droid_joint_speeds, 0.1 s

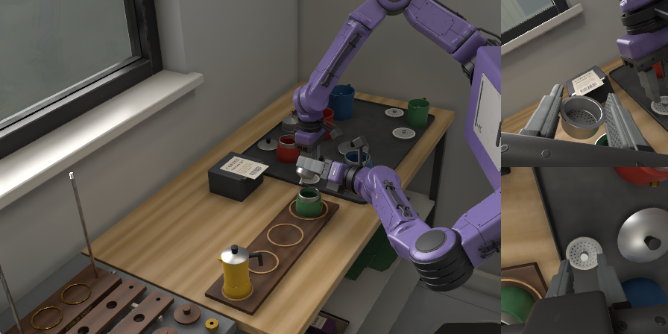R joints 130 24 17 100 -33 -48 73, 509 -257 53, 0 0 -100, -51 -86 0, 32. L joints 64 28 85 110 -42 52 46, 522 -106 150, 76 -64 -9, -56 -58 -59, 52. Torso joints 696. Camera 592 1180 940, 5 -85 -52, -100 -3 -5

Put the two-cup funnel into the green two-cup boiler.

[0.00, 0.00, 0.00, 0.00, 0.00, 0.00, 0.00, 0.66, -0.41, -0.02, 0.39, -0.04, 0.31, -0.20, 1.14, 0.55, 0.000]
